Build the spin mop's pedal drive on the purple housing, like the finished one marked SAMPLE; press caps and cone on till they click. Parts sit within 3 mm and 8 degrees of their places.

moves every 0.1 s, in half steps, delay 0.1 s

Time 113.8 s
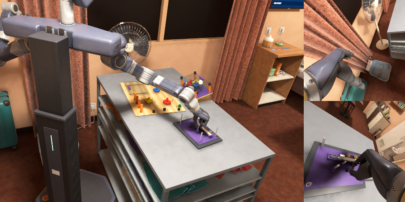C531 R593714547500600500599500511003t515533625i516558626m507544567r490541559l478541554e511664591 L321650664500600500472500404096t515512623i521394624m504394625r487393622l472396602e303654587

Rt500501500m500500502l501498503
Rm500500502r500500502l501499503
Rm500500502r500500502
Ri499500500m500500502r500500502
Rm499500502r500500502l500500501
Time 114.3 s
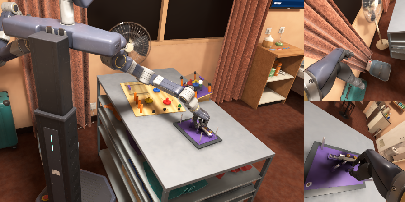C531 R593714547500600500599500511004t515533625i515561626m507544571r490541564l479538558e511664591 L321650664500600500472500404096t515512623i521394624m504394625r487393622l472396602e303654587

Rm499500502r500500502
Rm500500502l500501501
R499494498t500497500i500502499m500500502r500500501e502492503
R500468503m500500502r500499501e505480511
R500440517500498500500e504474519
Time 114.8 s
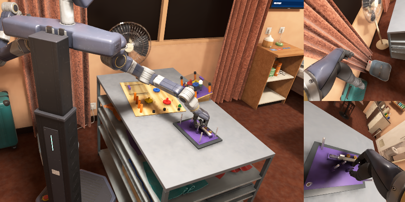C531 R593711547500600500599500511007t515531625i515562625m506544574r490541565l479539559e512662592 L321650664500600500472500404096t515512623i521394624m504394625r487393622l472396602e303654587

R501442552503496500500r500499501e490474530
R498458586506494501500e472478540
R497474601506494501500e461482541
R498482606503494500500e457484539
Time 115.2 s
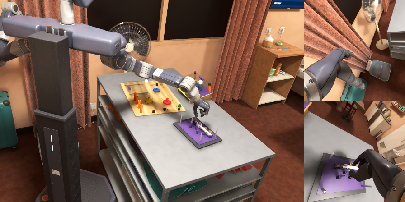C531 R593701563500600503599500515008t515530625i515562625m506544574r490540566l479539559e507657600 L321650664500600500472500404096t515512623i521394624m504394625r487393622l472396602e303654587

R497484607503494500500e459484535
R497484607506494501500e461484531
R494484606506494501500e463484527
R491484606506494501500e463482524
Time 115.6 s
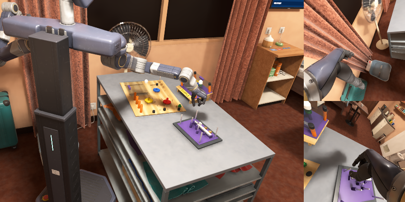C531 R592698587499600506598500519008t515530625i515563625m506544574r490540566l479539559e498654607 L321650664500600500472500404096t515512623i521394624m504394625r487393622l472396602e303654587

R490484604506494501500e467482522
R488484605506494501500e465484520
R484484606506494501500e469484518
R480484604506492501500e470484517
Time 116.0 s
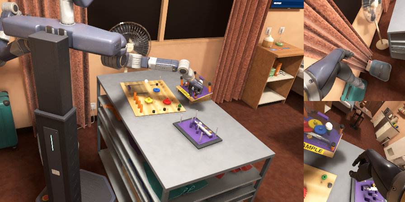C531 R589695611498600509597500523008t515530625i515563625m506544574r490540566l479539559e491650611 L321650664500600500472500404096t515512623i521394624m504394625r487393622l472396602e303654587

R476484602506492501500e472484516
R473484602504494502500e472484513
R470482601504494502500e474484512
R466484599506492501500e475486511
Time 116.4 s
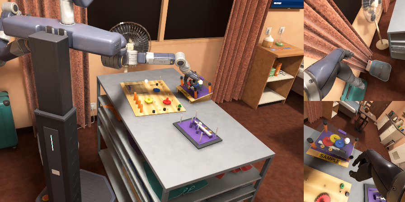C531 R583691634496599512596500528008t515530625i515563625m506544574r490540566l479539559e484646614 L321650664500600500472500404096t515512623i521394624m504394625r487393622l472396602e303654587

R462486597506492501500e474488509
R459486597506494501500e476488508
R455500595506494501500
R451512593507494502500
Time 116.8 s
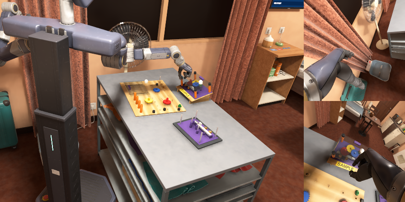C531 R574689656495599516594500533008t515530625i515563625m506544574r490540566l479539559e479644616 L321650664500600500472500404096t515512623i521394624m504394625r487393622l472396602e303654587

R447520591507494502500
R446524589504492502500
R445526587504492502500
R443524584507494502500e493500500
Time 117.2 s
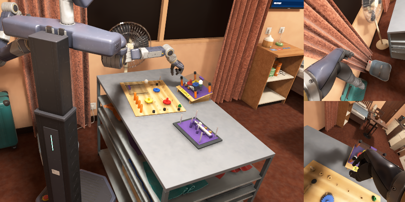C531 R562694676492598519592500538008t515530625i515563625m506544574r490540566l479539559e476646616 L321650664500600500472500404096t515512623i521394624m504394625r487393622l472396602e303654587

R440524584507494502500e496498501
R440524584506494501500e504500499
R442526580506494501500e514502499
R448530571504494502500
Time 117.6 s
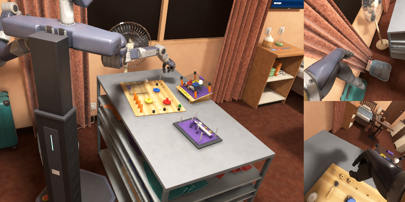C531 R547701697489597522590500543008t515530625i515563625m506544574r490540566l479539559e476646616 L321650664500600500472500404096t515512623i521394624m504394625r487393622l472396602e303654587

R464536546504496502500
R481538521
R494524505
R500506500
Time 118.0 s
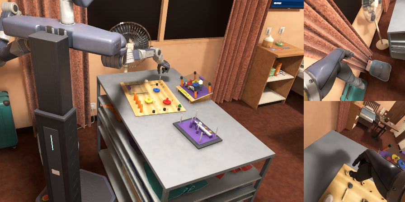C531 R543707703489597523590500544008t515530625i515563625m506544574r490540566l479539559e480647615 L321650664500600500472500404096t515512623i521394624m504394625r487393622l472396602e303654587

hold
hold
hold
hold
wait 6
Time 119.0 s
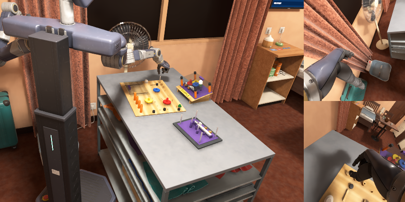C531 R544707703489597523590500544008t515530625i515563625m506544574r490540566l479539559e481647615 L321650664500600500472500404096t515512623i521394624m504394625r487393622l472396602e303654587

hold
hold
R501498494
hold
R501498494
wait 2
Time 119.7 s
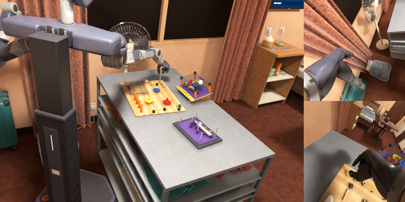C531 R544707702489597523590500544008t515530625i515563625m506544574r490540566l479539559e480647615 L321650664500600500472500404096t515512623i521394624m504394625r487393622l472396602e303654587

R499522496
R496544495500498500500
R498546494
R502534496
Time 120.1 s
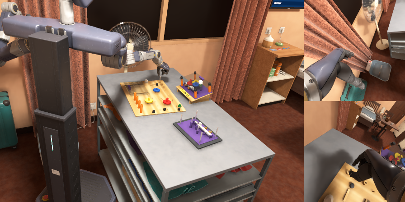C531 R543713702488597523589500545008t515530625i515563625m506544574r490540566l479539559e483650613 L321650664500600500472500404096t515512623i521394624m504394625r487393622l472396602e303654587

R500518497
R499504496
hold
hold
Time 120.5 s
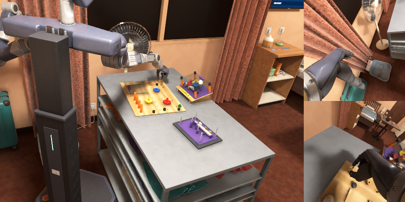C531 R543716702489597523589500545008t515530625i515563625m506544574r490540566l479539559e485650613 L321650664500600500472500404096t515512623i521394624m504394625r487393622l472396602e303654587

Rt500505500i500497501
Rt500506500
Rt500506500i500495500
Rt500505500i501493500
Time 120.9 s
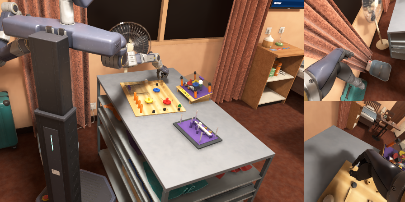C531 R543716702488597523589500545002t515535625i516560626m506544574r490540566l479539559e485650613 L321650664500600500472500404096t515512623i521394624m504394625r487393622l472396602e303654587

Rt500505500i501493500
Rt500505500i501493500
Rt500503499i501495498
Rt500507497i501492497m500500497r500501498l500500498
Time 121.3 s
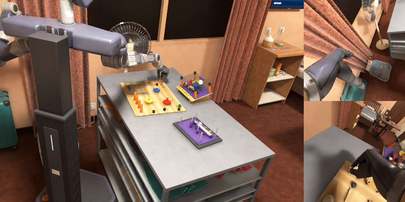C531 R543716702489597523589500545000t515538625i516555626m506544574r490540566l479539559e485650613 L321650664500600500472500404096t515512623i521394624m504394625r487393622l472396602e303654587

Rt501508497i501495498r500500497
Rt501508497m500500497r500500497l501500497
Rm500500497r500500497
Rm500500497r500500497l501501498
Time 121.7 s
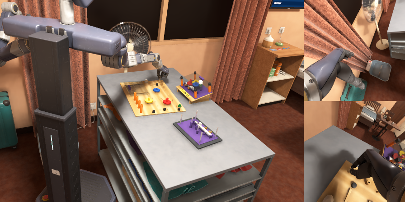C531 R543716702489597523589500545000t515536625i517553626m506544570r490540563l479539556e485650613 L321650664500600500472500404096t515512623i521394624m504394625r487393622l472396602e303654587

hold
R499494496m500500497r500501498l500501498
R499470496
R503444490
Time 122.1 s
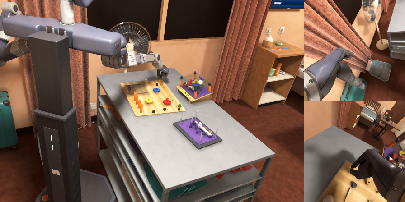C531 R543714702488597523589500545000t515536625i517552626m506544567r490541560l479541554e483650613 L321650664500600500472500404096t515512623i521394624m504394625r487393622l472396602e303654587

R514436462500502500500t502507498i500498498r500501499e448486513
R525450429500506500500m500500501r500501500
R533474409500506500500i500498499
R537492401500506500500l500500501
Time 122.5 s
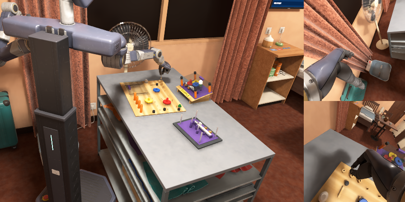C531 R547704693489597524591500542000t515536625i516552626m506544567r490542560l479541554e471649615 L321650664500600500472500404096t515512623i521394624m504394625r487393622l472396602e303654587

R540500399500506500500t501507498
R540500399498506501500e485510493
R538498400498506501500e494508495
R538498400500506500500e498512494
